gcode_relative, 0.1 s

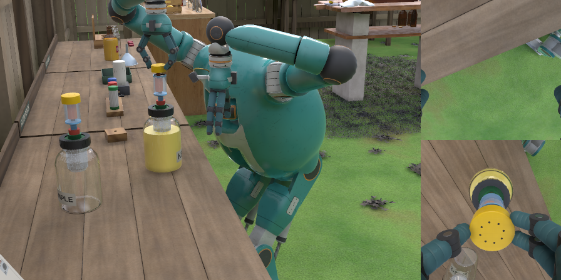R 390 10 332, 0 0 -100, -64 77 0, 39, tips 0 -29 145, 12 27 146, -12 28 146. L 383 302 223, 0 0 -100, -78 -62 0, 126, tips 0 76 145, 12 -74 146, -12 -74 146. Base. Camera 1230 1408 657, -56 -76 -33, -80 60 -2

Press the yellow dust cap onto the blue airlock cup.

T1 G91 G1 X-0.3 Y-0.6 Z-5.5 A0.0 B0.0 C0.0 S24.0
